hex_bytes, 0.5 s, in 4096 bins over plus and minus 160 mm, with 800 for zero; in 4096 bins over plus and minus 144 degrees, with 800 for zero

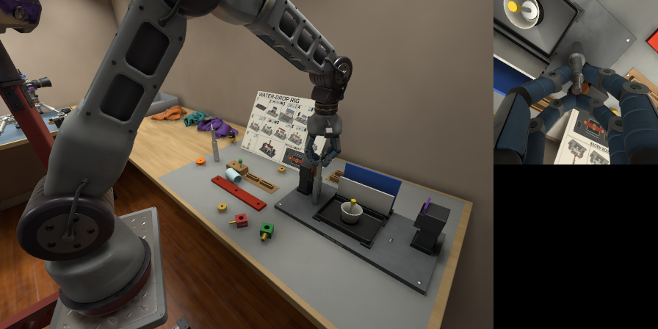R 203 353 594, 1 100 1, -99 1 14, 8, tips 19 -10 147, 18 14 146, -18 5 145, -18 -5 145. Base. Camera 1291, -3 52 86, 100 6 0

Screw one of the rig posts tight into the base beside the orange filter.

883741803801805B54FFF800800800800800800800800800800800800800800800
